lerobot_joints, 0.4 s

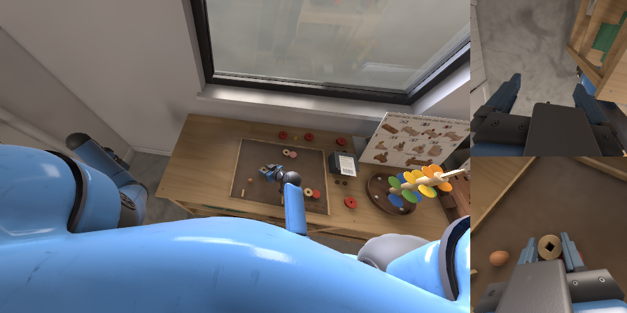R joints -3 -11 101 30 -59 -48, 472 -99 838, 49 45 -75, 68 -74 0, 42. L joints 60 27 77 0 -104 -60, 341 659 917, 0 0 -100, 0 -100 0, 94. Torso joints 742. Base. Camera 95 10 1650, 47 7 -88, 15 -99 0
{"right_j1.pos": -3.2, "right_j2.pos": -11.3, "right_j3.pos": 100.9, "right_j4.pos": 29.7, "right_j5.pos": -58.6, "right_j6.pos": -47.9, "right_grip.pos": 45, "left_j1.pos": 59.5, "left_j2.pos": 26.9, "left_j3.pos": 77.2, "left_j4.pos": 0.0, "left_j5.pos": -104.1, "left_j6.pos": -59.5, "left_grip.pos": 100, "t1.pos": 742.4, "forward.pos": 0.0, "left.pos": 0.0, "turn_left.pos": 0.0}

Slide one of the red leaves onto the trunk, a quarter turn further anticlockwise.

{"right_j1.pos": 0.1, "right_j2.pos": -12.5, "right_j3.pos": 111.2, "right_j4.pos": 27.3, "right_j5.pos": -66.6, "right_j6.pos": -42.9, "right_grip.pos": 34, "left_j1.pos": 59.5, "left_j2.pos": 26.9, "left_j3.pos": 77.2, "left_j4.pos": 0.0, "left_j5.pos": -104.1, "left_j6.pos": -59.5, "left_grip.pos": 100, "t1.pos": 742.4, "forward.pos": 0.0, "left.pos": 0.1, "turn_left.pos": 0.0}
